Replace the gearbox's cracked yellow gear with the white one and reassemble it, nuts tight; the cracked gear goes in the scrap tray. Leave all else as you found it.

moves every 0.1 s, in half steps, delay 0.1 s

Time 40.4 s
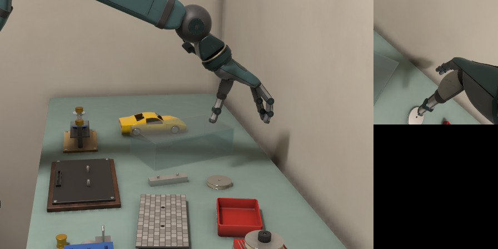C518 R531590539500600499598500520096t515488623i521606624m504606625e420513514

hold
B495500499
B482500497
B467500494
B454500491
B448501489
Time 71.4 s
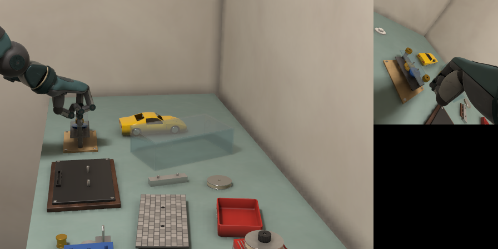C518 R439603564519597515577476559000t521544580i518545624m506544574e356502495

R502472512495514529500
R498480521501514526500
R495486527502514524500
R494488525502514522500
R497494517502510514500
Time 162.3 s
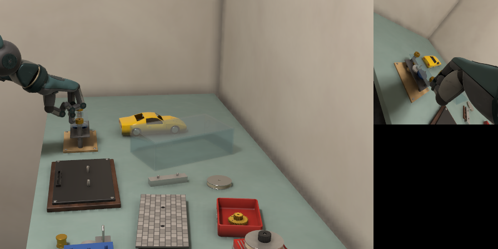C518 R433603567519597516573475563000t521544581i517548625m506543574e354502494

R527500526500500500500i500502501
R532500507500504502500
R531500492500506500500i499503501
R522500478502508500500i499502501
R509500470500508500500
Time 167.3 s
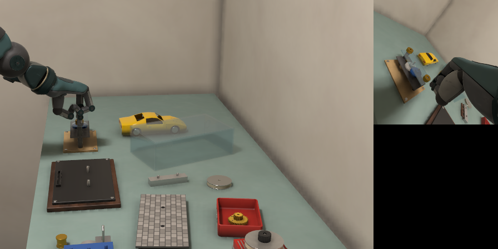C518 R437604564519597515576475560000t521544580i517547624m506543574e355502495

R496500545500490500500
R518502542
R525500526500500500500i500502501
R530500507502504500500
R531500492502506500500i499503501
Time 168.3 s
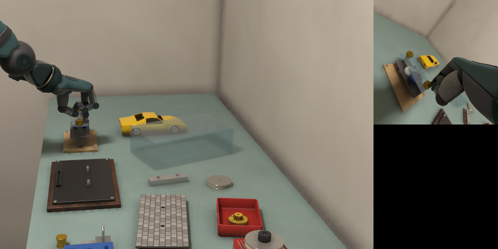C518 R440604567519597516576475560000t521544580i517551625m506543574e358502497

R458500505500492500500
R467500530500490500500i501495498
R484500548500490500500i500499500
R513502536i500498500
R532500519498502500500
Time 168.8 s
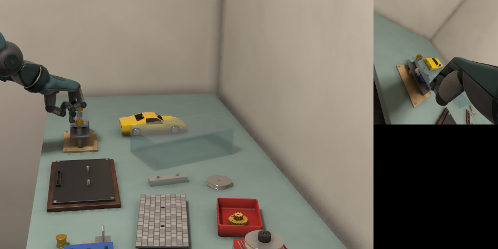C518 R433604570519597517572475564000t521544580i517547624m506543574e355502496

R533498502500506500500i500501500
R531500490500506500500i500502501
R520500478500506500500
R511500470500506500500i500499500
R498500464500506500500
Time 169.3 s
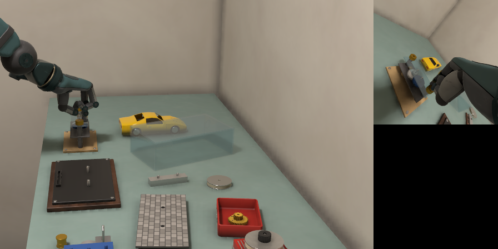C518 R440604571519597516574475562000t521544580i517550625m506543574e359503499

R486498464500504500500
R467500484500498500500
R457500510500492500500
R470500538500488500500
R490500557500488500500
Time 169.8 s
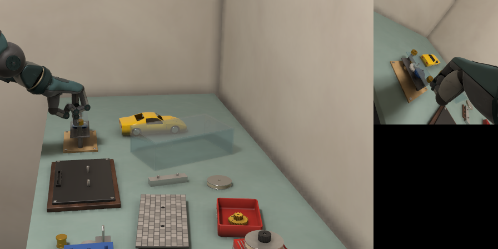C518 R435604565519597516575475562000t521544580i517548624m506543574e354502495

R522502545500496500500
R544500521500504500500
R530498497500506500500
R507500481500506500500
R498500476
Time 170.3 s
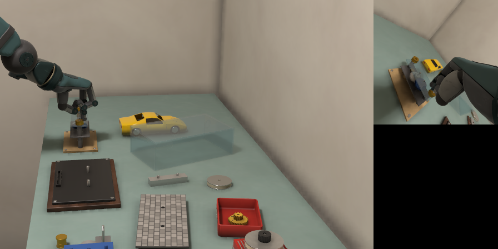C518 R439604573518597516573476564000t521544580i517548624m506543574e360503500

R502500479500504500500
R508500478500506500500
R508500476500506500500
R499500472500504500500i501494498
R491500471500504500500i501494498
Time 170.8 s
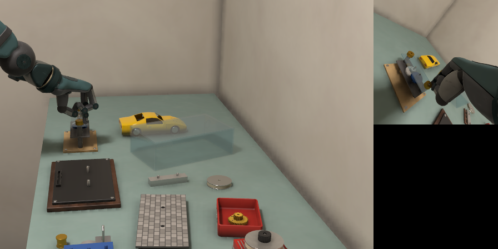C518 R440604568519597516576475560000t521544580i517551625m506543574e358503498

R492500479
Ri500501500
hold
hold
R479498508500494500500
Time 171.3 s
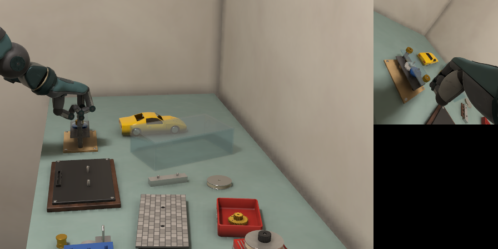C518 R439604564519597515577475559000t521544580i518546624m506543574e356502496

R459498521500490500500
R466500538500488500500
R489500555500488500500i500501501
R522502547500494500500i499504502
R543500523500502500500i500501501
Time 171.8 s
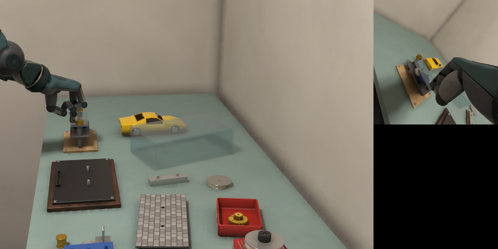C518 R433604571518597516572475565000t521544580i518547624m506543574e356502497

R530500497500506500500
R506500479500506500500
R498498476
R502500479500504500500
R509500480500506500500i500498499
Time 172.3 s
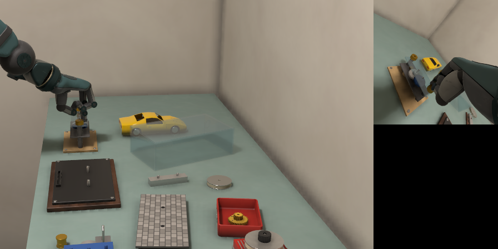C518 R439604571519597516574475563000t521544580i517552626m506543574e359503499

R508500476500506500500i500497499
R499500472500506500500i500496499
R487500472i500496499
R470498489500498500500i500499500
R460500513500490500500i500498499
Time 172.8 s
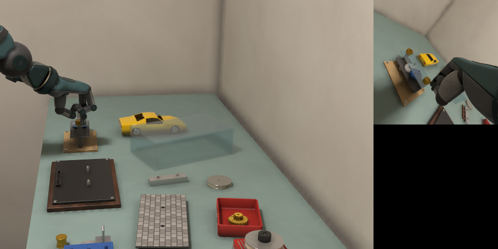C518 R439604565519597515577475559000t521544580i517549625m506543574e357502496

R470500538500488500500i500499500
R490500557500488500500
R521502547
R543502523500502500500
R530500497500506500500
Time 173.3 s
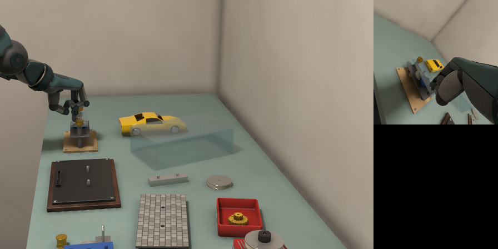C518 R435604573518597516572475565000t521544580i517547624m506543574e358503498

R506498479500506500500
R498498476
R504500479500504500500
R508500478500506500500i500497499
R508500476500506500500
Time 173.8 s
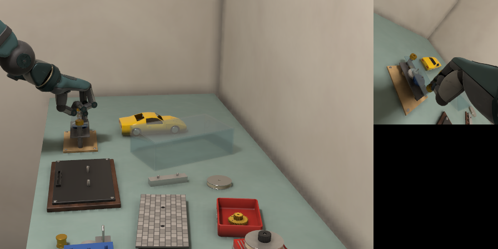C518 R439604570519597516575475562000t521544580i516552626m506543574e359503498

R499500472i501494498
R489500472500504500500i501494498
R470500489500498500500i500499500
R458500514500490500500i500500501
R468500538500488500500
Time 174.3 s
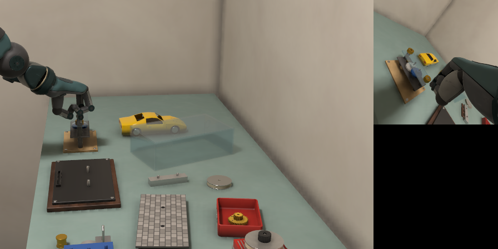C518 R437604565519597516576475560000t521544580i517547624m506543574e355502495

R491500554500488500500
R522502545500496500500
R543500523500502500500
R530498497500506500500
R507500481
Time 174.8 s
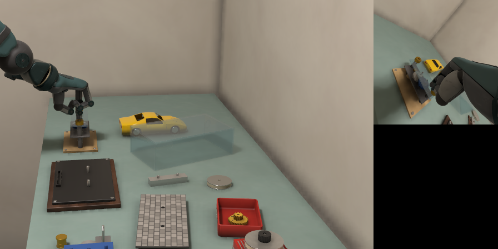C518 R438604574519597516572475564000t521544580i517547624m506543574e359503499

R498500476500504500500
R502500479500504500500
R508500476500506500500
R508500474500506500500i500495498
R499500472i501494498
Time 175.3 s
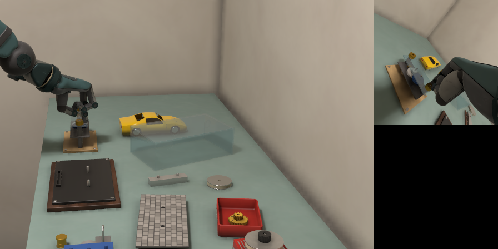C518 R440604569519597516575475561000t521544580i517552626m506543574e359503498

R491500471500504500500
R492500479
hold
hold
hold
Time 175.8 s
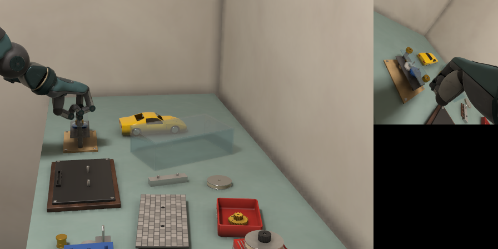C518 R439604564520597515577475559000t521544580i518545624m506543574e356502496

R500486500i499502501
R500472502
R499468518500496500500
R497472539500492500500i500501500
R495482562500488500500
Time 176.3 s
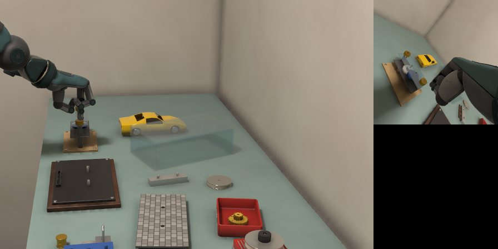C518 R439599565520597516576475560000t521544580i517547624m506543574e354502494

R491490577500486500500
R488502581500484500500
R485510578500486500500
R486518559500488500500
R489522541
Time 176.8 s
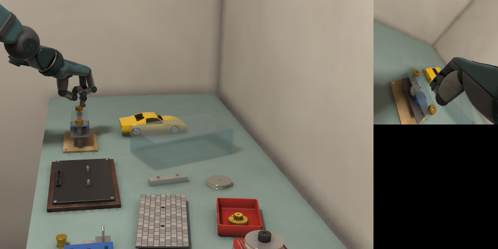C518 R437598584517597517568476569000t521544580i517547624m506543574e360503501

R492522522502496500500
R495520509
R498512500
hold
hold
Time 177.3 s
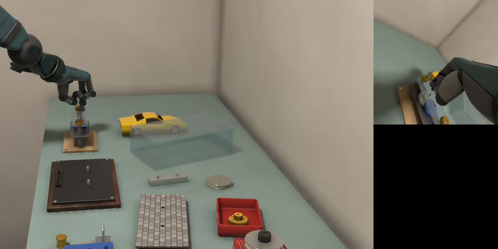C518 R435603589517597518566475571000t521544580i517547624m506543574e363505506

R500500500
R496500501
R474500503500496500500
R453500508500492500500
R462500527500490500500
R487502543500492500500
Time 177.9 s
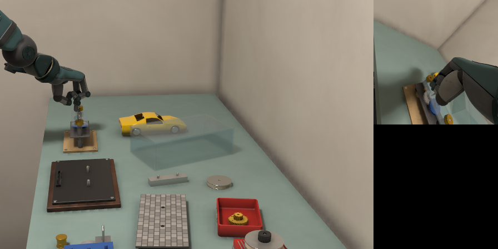C518 R430603590516597519563475573000t521544580i517547624m506543574e361504505

R510502543
R521500529i499504502
R529500513500504500500i499504502
R532500498500506500500
R525500483500506500500i500499500
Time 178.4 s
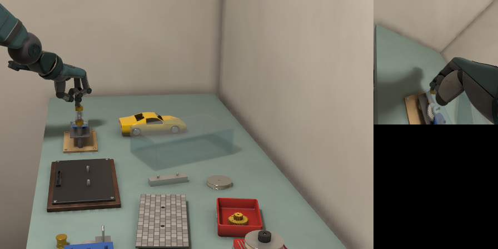C518 R432603598516597519561475575000t521544580i517548625m506543574e365506510

R515498471500506500500i500499500
R500498467i500499499
R486500468500502500500i500497499
R467502475500498500500
R456500490500494500500
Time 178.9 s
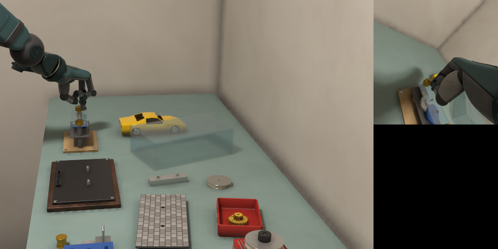C518 R435603592516597518565475572000t521544580i517549625m506543574e364505507

R469500518500492500500
R489500541500492500500
R510502543i500501500
R524500530500500500500
R531500513500504500500
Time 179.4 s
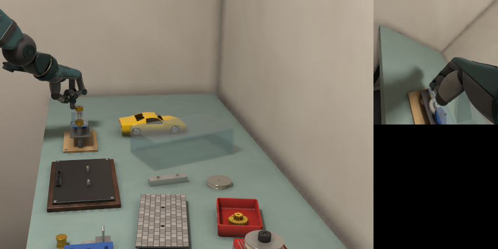C518 R429604596516597519561475576000t521544580i518545624m506543574e363505508

R530500497500506500500i500502501
R525500479500506500500i499503501
R515500471500506500500i499503501
R500500467500504500500
R486500466i500499500
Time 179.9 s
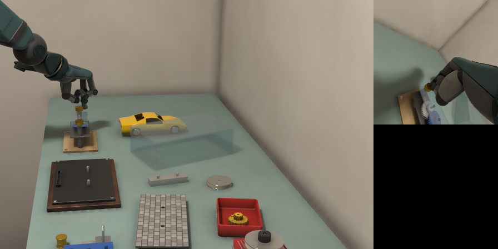C518 R436604595516597519564475573000t521544580i517550625m506543574e365506509

R467500473500498500500
R456500490500494500500
R467500520500492500500
R487500543500492500500i500498499
R511502541
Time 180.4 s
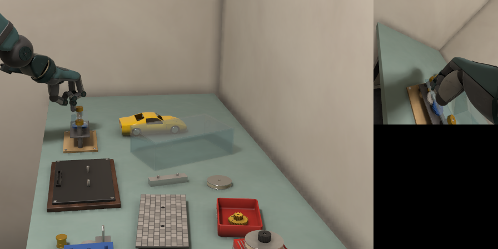C518 R428603592516597519562475574000t521544580i517549625m506543574e361504505

R523500528500500500500i500499500
R529500513500504500500
R532500498500506500500
R527500481500506500500i500503501
R515500471500506500500i500502500
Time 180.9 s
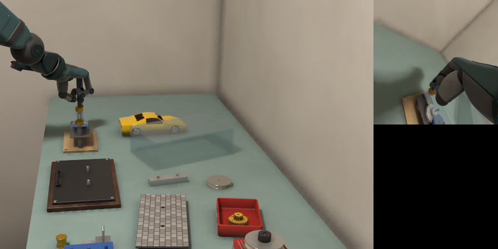C518 R434604598516597519562475574000t521544580i517547624m506543574e365506510

R500500467500506500500
R486500468i500499500
R467500475500498500500
R456500490500494500500
R467500518500492500500i500497499
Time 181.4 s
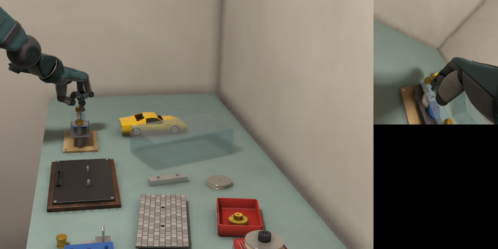C518 R433604590516597519564475572000t521544580i516552626m506543574e363505506

R487500543500492500500i500496499
R510502543i500498499
R523500528500500500500
R529500513500502500500
R532500498500506500500i499503501
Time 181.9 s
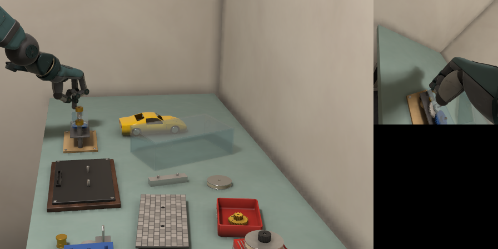C518 R430604598516597519561475575000t521544580i518543623m506543574e364506509

R527500481500506500500i500502501
R517500471500506500500i500500501
R504500463500506500500i500499500
R495500460i500499500
R495500472500502500500i500499500
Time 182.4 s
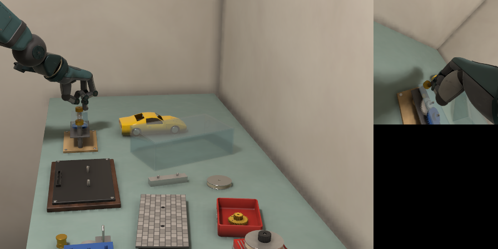C518 R436604593516597518565475572000t521544580i517550625m506543574e365506508

hold
hold
R500500500500500500500
R496500499i500499500
R474500501500496500500
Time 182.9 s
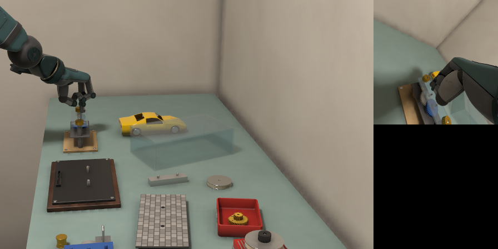C518 R435604590517597518566475571000t521544580i517548625m506543574e364505506

R454500506500492500500
R464498525500490500500
R487500543500492500500
R510502543
R521500529
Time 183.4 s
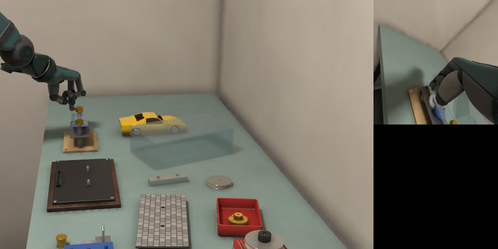C518 R428604594516597519561475575000t521544580i517546624m506543574e362505507

R531500513500504500500
R532500498500506500500
R527500481500506500500i499503501
R515500471500506500500
R500500467
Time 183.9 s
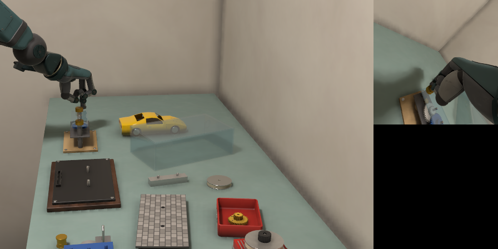C518 R435604597516597519563475574000t521544580i517549625m506543574e366506510

R486500468500502500500
R470500479500498500500i500497499
R459500497500494500500
R464500529500490500500i501496499
R477500553500490500500
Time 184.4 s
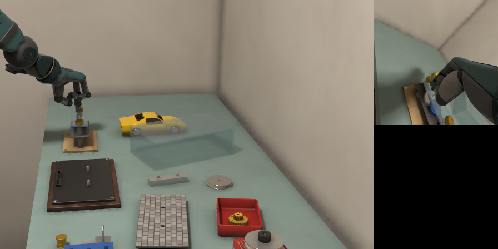C518 R431604590516597519563475573000t521544580i517548625m506543574e362504506

R515500548500496500500
R540500530500502500500i500501500
R531500501500504500500
R511500480500504500500
R504498475502504500500
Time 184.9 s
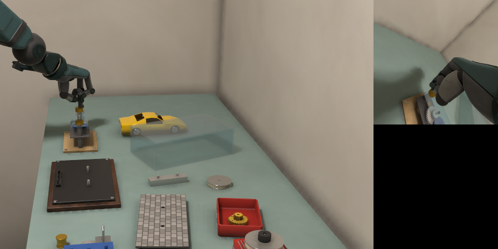C518 R433604599516597519561476575000t521544580i518546624m506543574e366506511

R506500479500504500500
R510500478500504500500
R510500476500504500500i500496499
R503502469500504500500
R492500467500504500500
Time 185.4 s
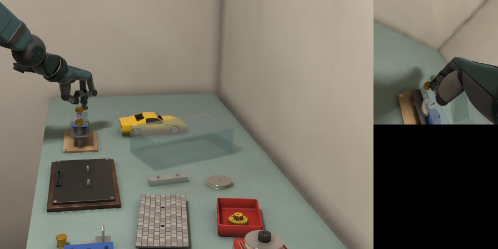C518 R436604594517597519564475572000t521544580i517550625m506543574e365506509

R471500483500498500500
R456500506498492500500
R461500533498488500500
R481500552500490500500
R515502548500496502500i500501500
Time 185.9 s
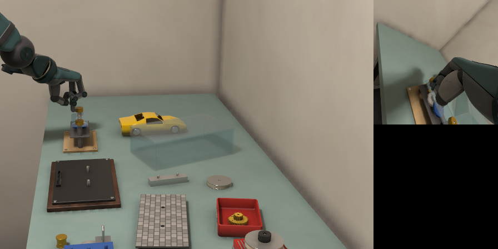C518 R428604593516597519561475575000t521544580i517547624m506543574e362504506

R540500530500504502500
R531500501i500501500
R511500480500504500500
R504498477i500502501
R506500479500504500500i499502501
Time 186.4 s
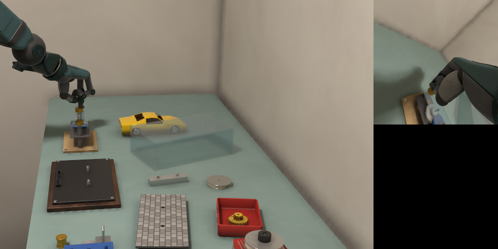C518 R433604598516597519562476574000t521544580i517548624m506543574e365506510

R512500476500504500500i500499500
R512500476500504500500i500495499
R503500473500504500500
R496500468500504500500i501495498
R496500478i500497499
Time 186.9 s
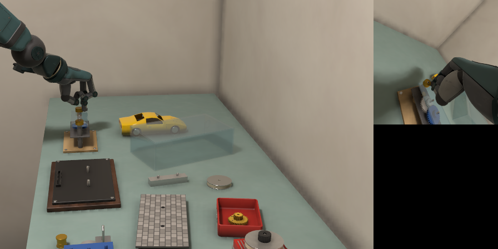C518 R436604592516597518565475572000t521544580i517548625m506543574e365505508

Ri500501500
Ri500501501
Ri500502501
R496500499
R476500504500496500500
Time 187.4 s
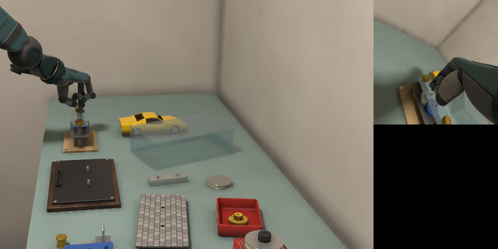C518 R435604590517597518566475571000t521544580i518546624m506543574e364505507

R458498514500490500500
R461498533500488500500
R480500550500490500500
R515502548500496500500
R538500530500502500500
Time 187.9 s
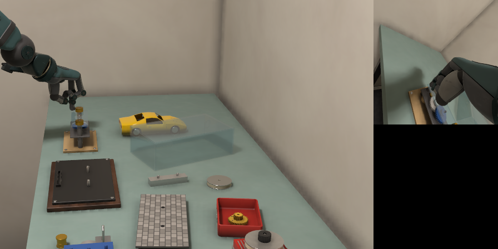C518 R428604596516597519560475576000t521544580i518547624m506543574e363505508

R529500501500506500500
R509500480
R504498477502504500500
R509500480500504500500
R513500479500504500500i500496499
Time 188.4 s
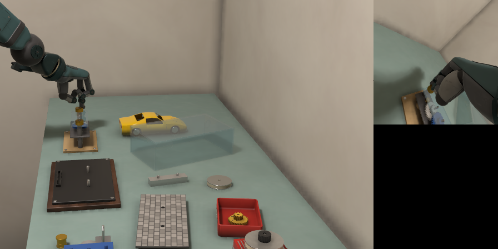C518 R433604597516597519562475574000t521544580i517552626m506543574e365506510

R512500478500504500500
R503500471500504500500i500495498
R492500467500504500500i500494498
R471498483500498500500i500497499
R457500508500492500500i500501500
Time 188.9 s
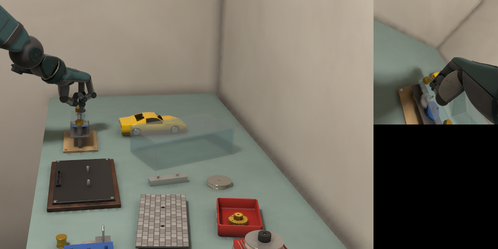C518 R435604590517597519565475571000t521544580i518546624m506543574e364505507

R464502535498488500500i500502501
R483500552498490500500
R514500546
R537500528500504500500
R529500501
